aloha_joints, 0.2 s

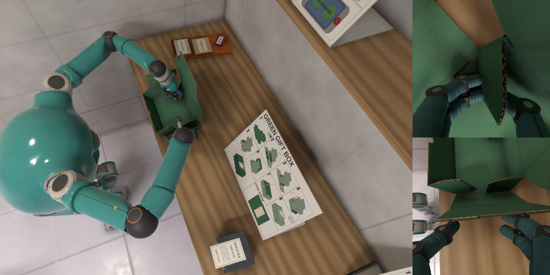R joints 135 77 -96 106 124 -59 51, 519 -113 965, 9 47 -88, 100 -3 8, 58, tips 0 -40 145, 12 36 147, -12 35 147. L joints 103 65 -63 105 -103 85 18, 577 169 867, 30 -3 -96, 67 -71 23, 0, tips 0 11 146, 12 -6 145, -12 -3 143. Torso joints 365. Base. Camera 399 -648 1979, 19 44 -88, 94 -35 3
[1.790, 1.136, -1.095, 1.837, -1.795, 1.490, 0.319, 0.00, 0.000, 0.011, 0.146, 0.012, -0.006, 0.145, -0.012, -0.003, 0.143, 2.355, 1.352, -1.669, 1.851, 2.163, -1.031, 0.882, 0.46, 0.000, -0.040, 0.145, 0.012, 0.036, 0.147, -0.012, 0.035, 0.147, 0.365, 0.000, 0.000, 0.000]

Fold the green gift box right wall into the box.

[1.773, 1.122, -1.113, 1.822, -1.811, 1.477, 0.315, 0.00, 0.000, -0.001, 0.141, 0.012, -0.001, 0.143, -0.012, -0.001, 0.144, 2.478, 1.321, -1.717, 2.091, 1.865, -0.931, 1.230, 0.54, 0.000, -0.042, 0.145, 0.012, 0.043, 0.147, -0.012, 0.040, 0.147, 0.364, 0.000, 0.000, 0.000]
